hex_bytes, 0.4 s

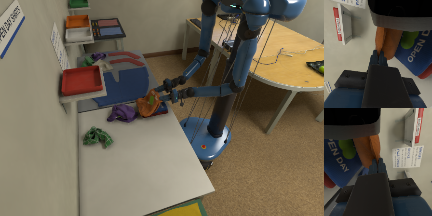R -17 892 1156, -89 16 -44, -14 -99 -8, 7. L 19 894 1054, -96 16 -21, 15 99 3, 7. Base. Camera 1023, 2 68 73, 100 -3 0

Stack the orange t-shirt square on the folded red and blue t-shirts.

80B7807CD81F800802FC780687C7BF7CD7FD80EF1D800800800
